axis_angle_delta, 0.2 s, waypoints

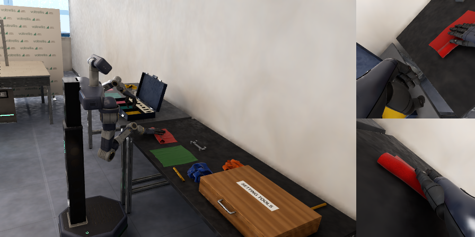R 492 45 822, 44 3 -90, 90 3 44, 30, tips 56 104 75, 27 143 96, 4 154 102, -18 145 97, -40 121 88. L 366 272 1033, 0 0 -100, -99 14 0, 25, tips 15 -27 124, 21 -66 125, 4 -67 125, -13 -67 121, -28 -69 109. Base. Camera -304 -1887 1799, 43 83 -35, 90 -43 8

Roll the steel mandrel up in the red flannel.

right position: 0.0 -0.1 -0.8; rotation: -0.78 0.63 -0.01 1.8; gripper: 3.4; thumb: 0.1 -0.5 0.6; index: 0.0 0.0 0.0; middle: 0.0 0.0 0.0; ring: 0.0 0.0 0.0; little: -0.1 0.2 -0.3
left position: 0.1 0.0 0.0; gripper: 2.5; thumb: -0.1 0.1 0.0; index: 0.0 0.0 0.0; middle: 0.0 -0.1 0.0; ring: 0.0 0.0 0.0; little: 0.0 0.0 0.0
base: 0.0 0.0 0.0
